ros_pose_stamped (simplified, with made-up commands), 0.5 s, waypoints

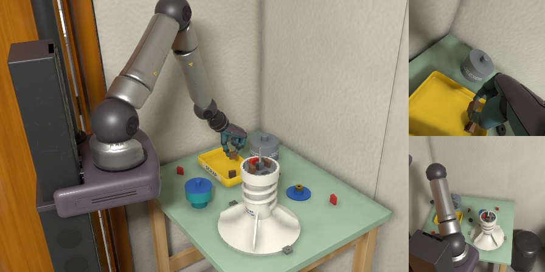R 472 294 722, -1 -1 -100, 98 21 -1, 10, tips 15 28 124, 15 62 125, 7 45 62, -10 43 56, -22 42 51. Base. Camera -4 -1044 1577, 24 84 -48, 96 -29 -4
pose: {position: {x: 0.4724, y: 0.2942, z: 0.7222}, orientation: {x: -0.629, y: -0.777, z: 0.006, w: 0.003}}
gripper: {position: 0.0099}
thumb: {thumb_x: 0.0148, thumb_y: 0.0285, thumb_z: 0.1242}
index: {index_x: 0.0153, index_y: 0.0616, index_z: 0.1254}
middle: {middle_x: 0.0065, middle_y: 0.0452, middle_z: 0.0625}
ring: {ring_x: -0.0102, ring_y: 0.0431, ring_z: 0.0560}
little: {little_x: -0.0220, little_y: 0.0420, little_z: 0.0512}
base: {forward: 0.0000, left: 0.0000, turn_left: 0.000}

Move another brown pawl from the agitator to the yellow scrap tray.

pose: {position: {x: 0.4714, y: 0.3061, z: 0.6698}, orientation: {x: -0.628, y: -0.778, z: 0.002, w: 0.000}}
gripper: {position: 0.0000}
thumb: {thumb_x: 0.0163, thumb_y: 0.0484, thumb_z: 0.1181}
index: {index_x: 0.0183, index_y: 0.0420, index_z: 0.1183}
middle: {middle_x: 0.0065, middle_y: 0.0452, middle_z: 0.0624}
ring: {ring_x: -0.0103, ring_y: 0.0434, ring_z: 0.0557}
little: {little_x: -0.0216, little_y: 0.0421, little_z: 0.0513}
base: {forward: -0.0001, left: 0.0001, turn_left: 0.000}
